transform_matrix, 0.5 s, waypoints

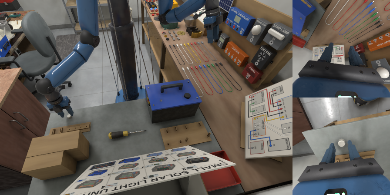R 226 -585 39, 0 0 -100, 40 91 0, 41. L 455 282 316, 37 7 -93, -17 99 0, 50. Base. Camera 871 -472 726, -53 37 -76, 58 82 -1
right matrix: -0.915 0.404 -0.002 0.226 0.404 0.915 0.001 -0.585 0.002 0.000 -1.000 0.039; gripper: 0.041
left matrix: -0.914 -0.172 0.368 0.455 -0.159 0.985 0.065 0.282 -0.373 0.001 -0.928 0.316; gripper: 0.050
base: 0.000 0.000 0.000

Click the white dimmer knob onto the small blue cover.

right matrix: -0.915 0.404 -0.002 0.226 0.404 0.915 0.001 -0.583 0.002 0.000 -1.000 0.017
left matrix: -0.914 -0.172 0.367 0.456 -0.159 0.985 0.065 0.282 -0.373 0.001 -0.928 0.316
